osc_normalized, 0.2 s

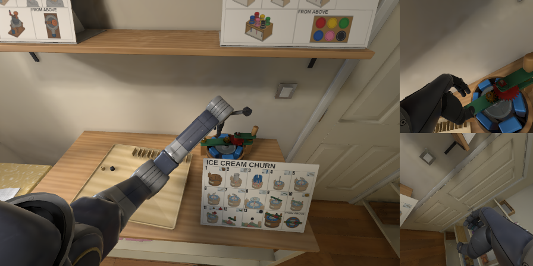R 352 -399 1278, 26 -33 -91, 89 -29 36, 41, tips 15 19 125, 21 75 126, 4 74 125, -12 74 122, -27 77 110. L 640 90 1102, 4 -4 -100, -94 -33 -2, 30, tips 16 -26 124, 24 -71 125, 6 -71 125, -10 -40 65, -21 -39 59. Base. Camera 113 22 1596, 69 20 -69, 28 -96 0

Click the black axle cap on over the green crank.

[0.000, 0.000, 0.000, 0.000, 0.000, 0.000, 0.15, 0.000, 0.000, 0.000, 0.000, 0.000, 0.000, 0.000, 0.000, 0.000, 0.000, 0.000, 0.000, 0.000, 0.000, 0.000, -0.101, 0.276, -0.077, 0.007, 0.009, -0.001, 0.22, 0.000, 0.000, 0.000, -0.006, 0.000, 0.001, 0.000, 0.000, -0.006, 0.000, 0.000, 0.000, 0.000, 0.000, 0.000, 0.000, 0.000, 0.000]
